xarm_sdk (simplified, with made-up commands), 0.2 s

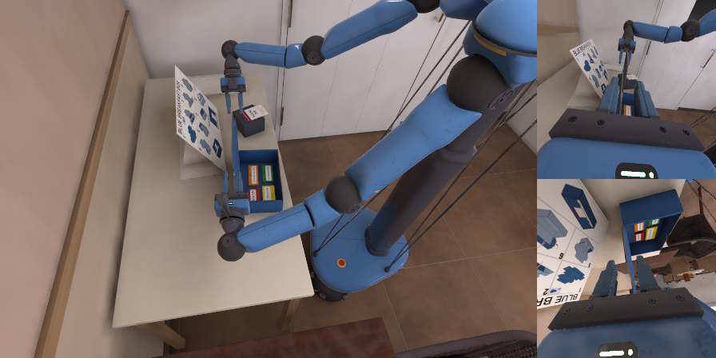R 647 -150 225, -12 69 -71, -99 -14 3, 36. L 596 219 283, 14 -99 0, -99 -14 3, 29. Base. Camera 463 743 1002, 3 -59 -80, -100 -8 3
right.set_servo_cartesian([647.1, -150.2, 224.6, 177.3, 44.7, -83.8])
right.set_gripper_position(322)
left.set_servo_cartesian([595.8, 219.1, 282.6, 91.4, -88.1, 6.7])
left.set_gripper_position(261)
base.move(0.0, 0.0, 0.0)

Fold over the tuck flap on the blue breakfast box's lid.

right.set_servo_cartesian([647.5, -150.2, 224.3, 177.3, 44.7, -83.8])
left.set_servo_cartesian([596.1, 219.2, 282.3, 94.8, -88.2, 3.3])
